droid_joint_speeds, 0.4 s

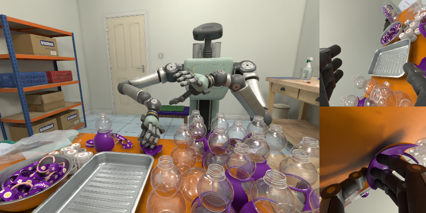R joints 46 70 -63 125 -23 -52 44, 611 -281 726, 84 2 -54, 29 82 49, 0, tips 0 -13 144, 23 15 146, 0 4 146, -23 9 146. L joints 45 8 -35 112 -41 -47 96, 613 -144 963, 67 -72 -16, -52 -31 -80, 102, tips 0 61 146, 23 -58 147, 0 -59 147, -23 -58 147. Torso joints 496. Camera 1229 -74 1061, -95 -21 -25, -21 98 -2

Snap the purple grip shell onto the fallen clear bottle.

[0.01, 0.00, 0.01, 0.01, -0.03, 0.00, 0.02, 1.00, 0.000, 0.000, 0.001, 0.000, 0.000, 0.001, 0.000, -0.002, 0.000, 0.000, -0.002, -0.001, 0.00, 0.00, 0.00, 0.00, 0.00, 0.00, 0.00, 0.19, 0.000, 0.000, 0.000, 0.000, 0.000, 0.000, 0.000, 0.000, 0.000, 0.000, 0.000, 0.000, 0.000]
